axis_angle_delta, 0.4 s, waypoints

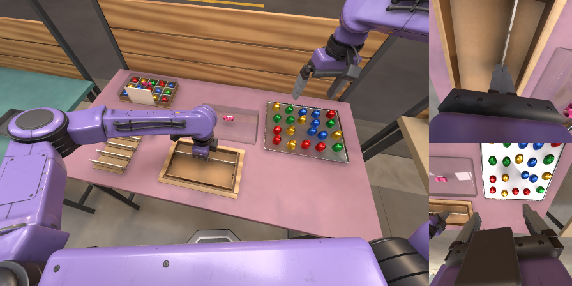R 502 -304 1104, 0 0 -100, 0 -100 0, 94. L 425 24 878, 0 0 -100, 97 -25 0, 2. Base. Head -2 58. Camera 119 -2 1462, 53 -2 -85, -3 -100 0

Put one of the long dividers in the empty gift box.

right position: 0.0 0.0 0.0
left position: 0.0 0.0 -0.1; rotation: -0.36 0.93 0.09 0.1; gripper: 1.7
base: 0.0 0.0 0.0
